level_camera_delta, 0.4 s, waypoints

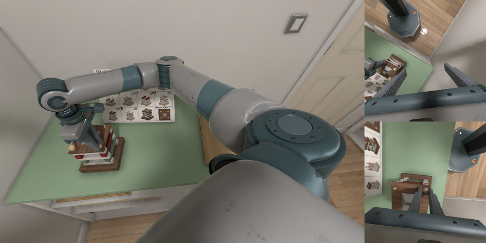R -333 523 309, 0 100 0, 4 0 -100, 22. L -565 245 66, 0 100 0, -70 0 -72, 128. Base. Head -46 50. Camera 1485, 0 77 64, 100 0 0

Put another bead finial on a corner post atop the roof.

R500502500500500500515 L501500501 B500500501 E500500
